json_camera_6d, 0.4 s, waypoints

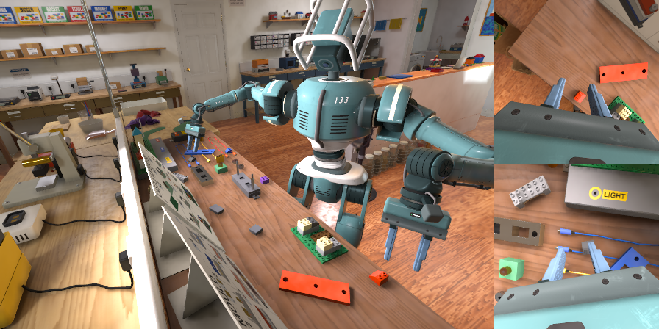R -287 -83 1327, -19 97 17, -74 -26 62, 44. L 332 202 540, -13 97 19, -82 -22 53, 43. Base. Camera 583, -6 -89 -45
{"right": {"position": [-0.287, -0.083, 1.327], "rotation": [-0.640, 0.008, -0.768, -0.744, -0.258, 0.617], "gripper": 0.044}, "left": {"position": [0.332, 0.202, 0.540], "rotation": [-0.553, 0.089, -0.829, -0.823, -0.217, 0.525], "gripper": 0.043}, "base": [0.000, 0.000, 0.000]}

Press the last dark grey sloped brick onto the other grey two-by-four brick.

{"right": {"position": [-0.292, -0.078, 1.361], "rotation": [-0.670, -0.014, -0.743, -0.709, -0.284, 0.645], "gripper": 0.044}, "left": {"position": [0.332, 0.202, 0.540], "rotation": [-0.552, 0.089, -0.829, -0.823, -0.216, 0.525], "gripper": 0.043}, "base": [0.000, 0.000, 0.000]}
